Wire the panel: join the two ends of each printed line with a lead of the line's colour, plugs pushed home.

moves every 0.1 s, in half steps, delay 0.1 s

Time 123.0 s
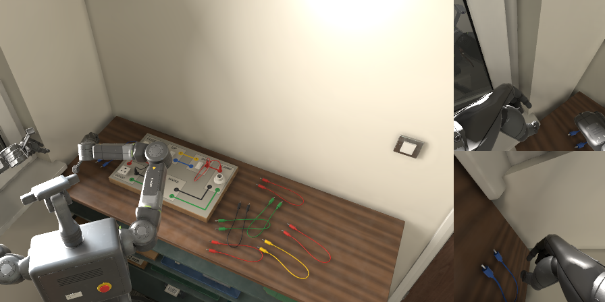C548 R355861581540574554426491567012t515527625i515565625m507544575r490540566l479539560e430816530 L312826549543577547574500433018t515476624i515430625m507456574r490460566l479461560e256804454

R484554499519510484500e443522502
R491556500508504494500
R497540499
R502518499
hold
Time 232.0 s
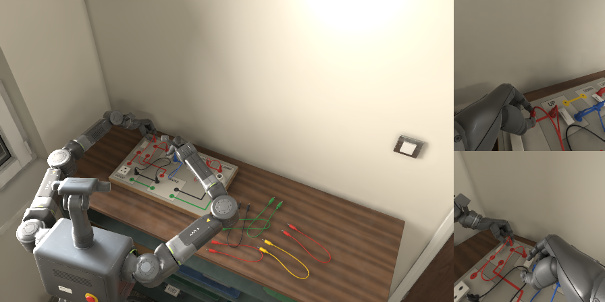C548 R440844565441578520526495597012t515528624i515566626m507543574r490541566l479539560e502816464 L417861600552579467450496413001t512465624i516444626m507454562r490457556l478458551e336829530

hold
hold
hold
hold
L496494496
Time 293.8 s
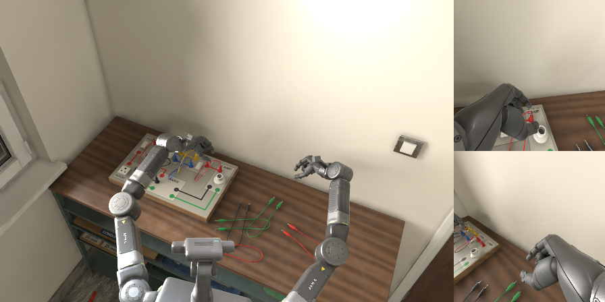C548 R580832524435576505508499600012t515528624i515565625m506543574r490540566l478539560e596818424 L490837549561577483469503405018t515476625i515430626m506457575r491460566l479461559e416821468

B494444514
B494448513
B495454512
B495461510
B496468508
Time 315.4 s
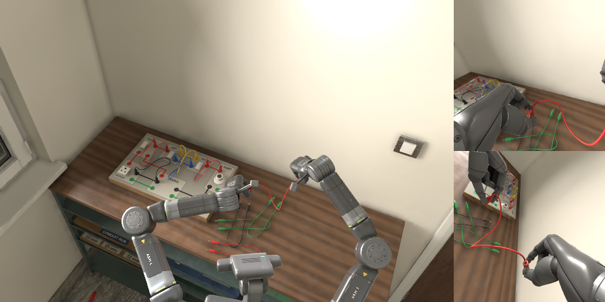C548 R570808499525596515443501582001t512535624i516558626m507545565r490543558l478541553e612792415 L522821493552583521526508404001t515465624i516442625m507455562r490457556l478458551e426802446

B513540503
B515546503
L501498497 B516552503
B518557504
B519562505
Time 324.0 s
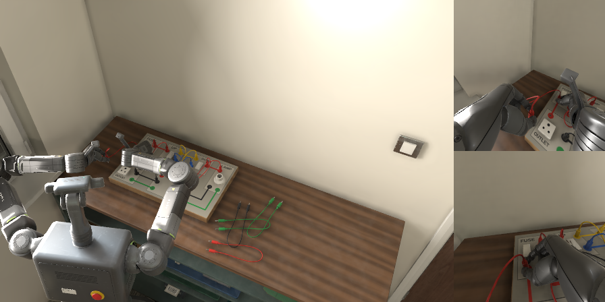C548 R400868588457577547572498569000t516535625i516557625m507545563r490543556l478542551e466815502 L374843553553579531550501413001t515464624i516442625m507455562r490457556l478458551e284811505

R504522503497458499500t502527489i505475488
R501522502497462499500t501529487i505472486
R502520499497474499500
R499520498
hold
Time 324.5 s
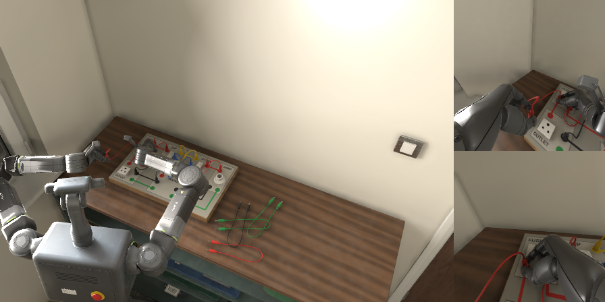C548 R401869588445577534550498586000t518536625i517556625m507545563r490543556l478542551e473817500 L374844553552579531550501413001t515464624i516442625m507455562r490457556l478458551e284812505

hold
R499508498
R502500499i504473487
R500498500t499521491i502480491m500500502r500499502l501499501e496490500
Rt498507497i500495497m500498504r500497504l501499503
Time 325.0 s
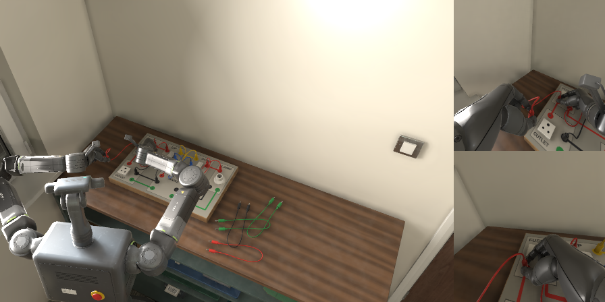C548 R401869588446577533550498587000t518535625i519556626m507545564r490543557l478542551e473816500 L374844553552579531550501413001t515464624i516442625m507455562r490457556l478458551e284812505

Rt497497500i496505500m500498508r500498508l501498504
Rt497496500i492507500m500499509r500499507l501498507
Rt498495500i496507500
Ri499504500r500500502 Lt502487496
Rt500499500r500500501l500500501
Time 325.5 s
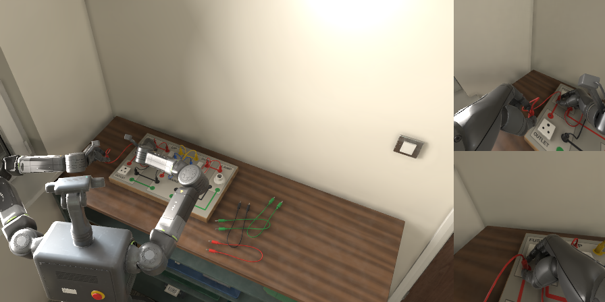C548 R401869588446577533550498587008t514530624i515562625m507543574r490540565l479539559e472815500 L374844553552579531550501413001t515464624i516442625m507455562r490457556l478458551e284812505

hold
hold
R502496499
R501488497i499502501
R499480498
R495472498
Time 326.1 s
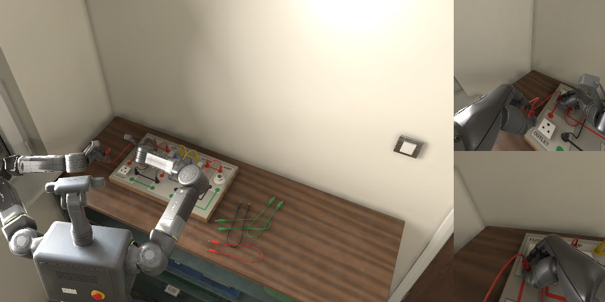C548 R401868588446577533550498587009t515530624i515564626m507543574r490540566l479539559e473815499 L374844553552579531550501413001t515464624i516442625m507455562r490457556l478458551e284812505

R495472498i500499500
R495480498
hold
hold
hold
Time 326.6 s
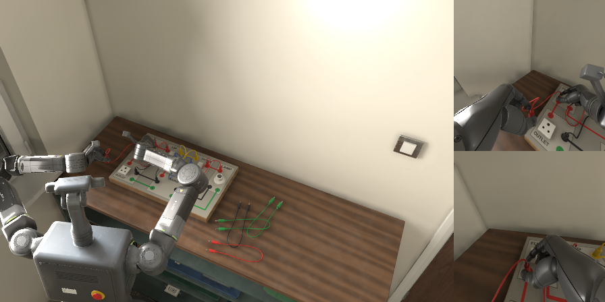C548 R400864588446577533550498587008t515530624i515564626m507543574r490540566l479539559e472813499 L374844553552579531550501413001t515464624i516442625m507455562r490457556l478458551e284812505

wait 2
Rt501503500i501495500
Rt500505500i501493500
Rt500505500i501493500
Rt500505500i500497499
Rt501503499i501494498
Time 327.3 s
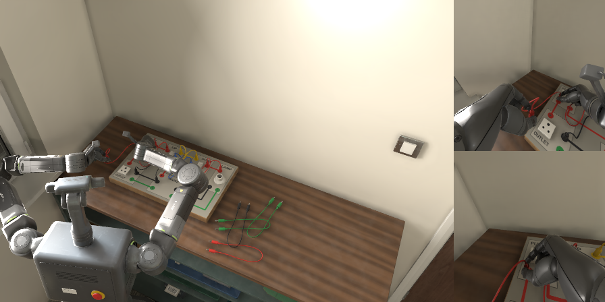C548 R400864588446577533550498587001t515535625i516558626m507543574r490540566l479539559e472813499 L374844553552579531550501413001t515464624i516442625m507455562r490457556l478458551e284812505

R501498497t501507498i502489497m500500498r500500498l500500499
Rm500500497r500500497l501500497
R503502496m500500497
R503506496500498500500t500507498m500500497r500500497l501500497
R504510498500488500500m500500497r500500497
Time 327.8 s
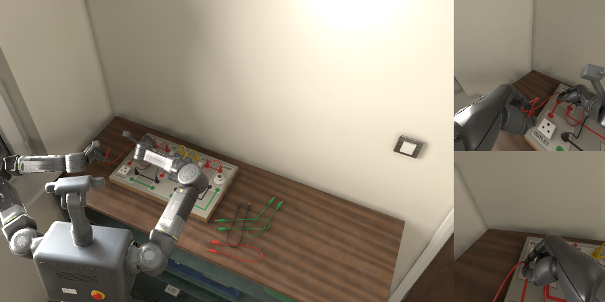C548 R400864588446577533550498587000t516536624i517554626m507543571r490540563l479539556e472813499 L374844553552579531550501413001t515464624i516442625m507455562r490457556l478458551e284812505

R502516499500482500500m500500497l500501498
R502520499500496500500m500500497r500501497l500501498
R500524496497518499500t499506498m500500497e484506508
R499524494497532499500i500494498m500501498l500501499e474500511 L500498500
R499526494497528499500t499505498r500501499
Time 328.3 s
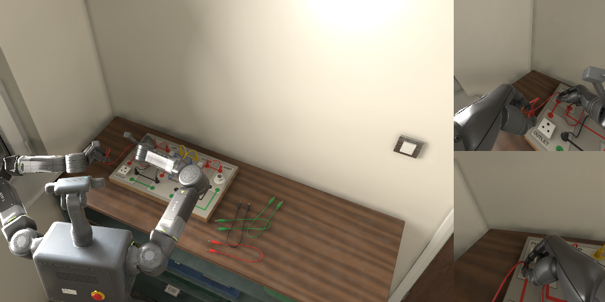C548 R400864588446576535553498585000t517535624i517554625m507544566r490541559l479540553e472814500 L374843553552579532550501413001t515464624i516442625m507455562r490457556l478458551e284811505

R501526497497506499500i500495498
R500526500496484497500t499507499i501493498
R499520498496480497500t499507498
Rm500500501r500500501
hold
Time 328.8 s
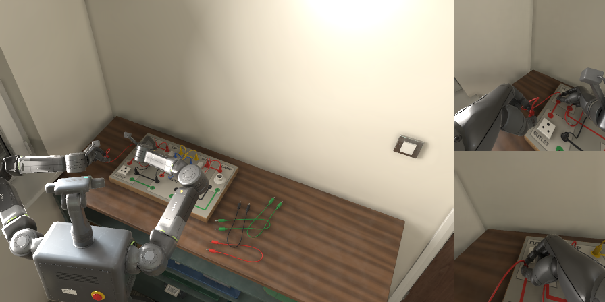C548 R401865588445577534550498586000t518536624i517554626m507544566r490542559l479541553e472815499 L374843553552579531550501413001t515464624i516442625m507455562r490457556l478458551e284812505

Rt498507498i500492497
Rt498506498i500493497m500500499r499500499
R498512496497500499500t498506499
R501502497500500500500i501494498
R503498496t498505499i500496499m500500501r500500501l500500501
Rt498500499i500501499m500499503r500499504
R501500497500500500500t498496500i499507500m500499507l500500503
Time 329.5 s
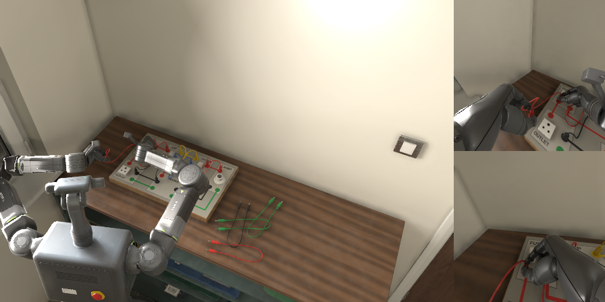C548 R401865588445577534550498586000t517536624i516554626m507544566r490541559l478541554e473815499 L374844553552579531550501413001t515464624i516442625m507455562r490457556l478458551e284812505

R501500497t498495500i499508500l500500503
Rt498495500i498509500m499500505r500500502l500500503
Ri499504500r500500502
Rt500499500r500500502 Lt500487496i502513495
Rt500499500i500501500r500500502l501500501
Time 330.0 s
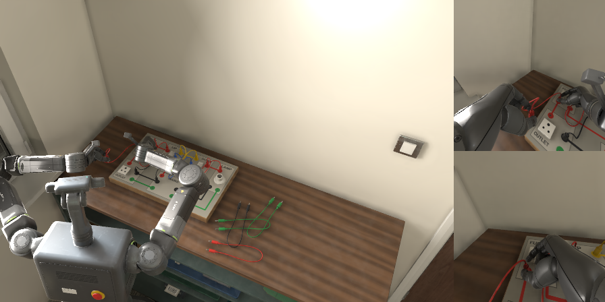C548 R401865588445577534550498586008t515530624i515563625m506543574r490541564l478541557e473815499 L374843553552579531550501413001t515464624i516442625m507455562r490457556l478458551e284812505

R504488496t500498500i500502500r500500502
R513476491
R521460487l500499501e515474486
R526448485
R530436476 L514500511502500499500
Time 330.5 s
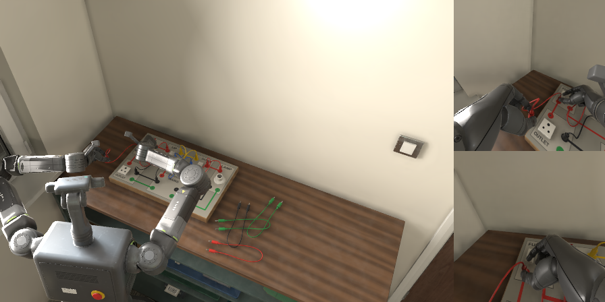C548 R403861587445577534550498586011t515528624i515565625m506543574r490540566l478540559e476811497 L374843553552579531550501413001t514465624i516442625m507455562r490457556l478458551e284812505

R543428461 L532504533
R559432444e564464445 L552516554504500498500
R576448428e575472435 L564528566504500500500
R584462418e583482425 L563540563506500499500
R588472411e588494416 L551554553506500499500
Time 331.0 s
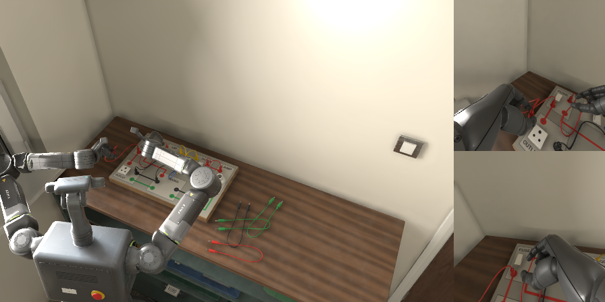C548 R416846575445577534550497586011t515528624i515565625m506543574r490540566l478540559e491803483 L384847563553578533550503413001t514465624i516442625m507455562r490457556l478458551e295814512

R586478412 L533562535t502487496
R585480415 L519564520504500498500
R580484419 L509548509e512524510
R572488426
R551492445
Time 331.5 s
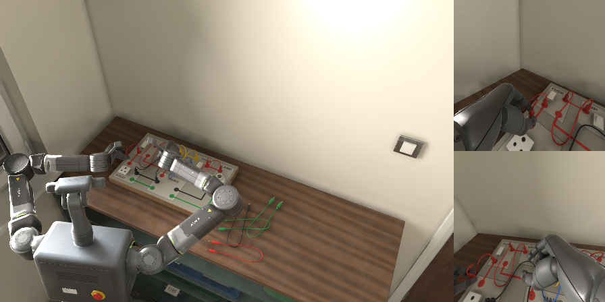C548 R436842556445576534550497586011t515528624i515565625m506543574r490540566l478540559e509807462 L390861570554577535550504413001t515465624i516443625m507455562r490457556l478458551e300821516

R524494472
R504498494
hold
hold
L498498496
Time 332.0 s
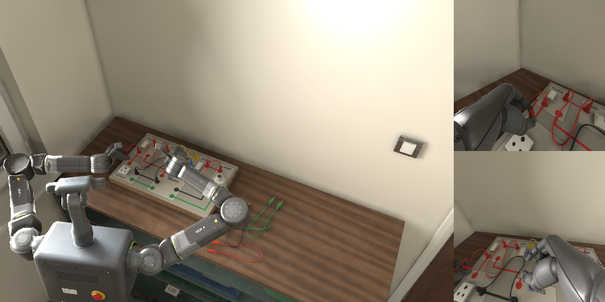C548 R440841551445577534550498586011t515528624i515565625m506543574r490540566l478540559e511809458 L390861570554577535550505413001t515465624i516443625m507455562r490457556l478458551e300820516

hold
L499502498498500501500t504478492i504520492m500500501r500500501l500500501
L497512499496500502500t504474489i505524489
L497516499495500503500t504473488i503526487
R499498498 L497516499t506475489i499526487r500499499l501500500
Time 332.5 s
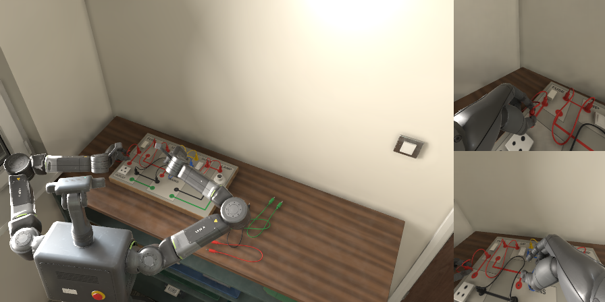C548 R441841550445577534550498586011t515528624i515565625m506543574r490540566l478540559e511809458 L390862570553578534550504413000t512462623i519443625m507455563r490457556l478458551e300821516

L497510499t508482493i502519492m500500499
L497510499t508489497i502511496l500500499
L499508498i502512496
L499508498t504488496
L499506498t501487496
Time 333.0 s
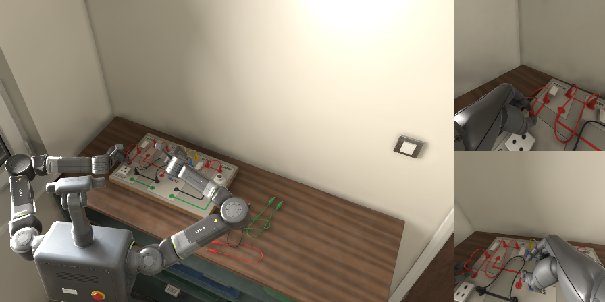C548 R441841550445577534550498586011t515528624i515565625m506543574r490540566l478540559e511809458 L390865570553578533550503413001t518465624i516442625m507455562r490457556l478458551e300823517

hold
Lt500484494i503515494
Lt500481493i503518493
Lt500479491i504520491
Lt500475490i504524489
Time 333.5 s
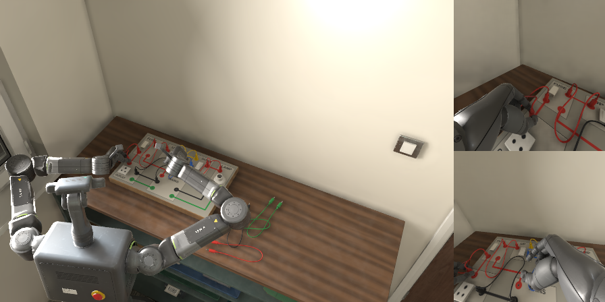C548 R441841550445577534550498586011t515528624i515565625m506543574r490540566l478540559e511809458 L390865570553578533550503413000t518464624i516443625m507455562r490457555l478458551e300823517

L499496498t501473488i502527486
L499486498t506476489i497526486
L495488498t511479491i501524488
L495492498t513481493i502521491
L496500500t512488496i502512495
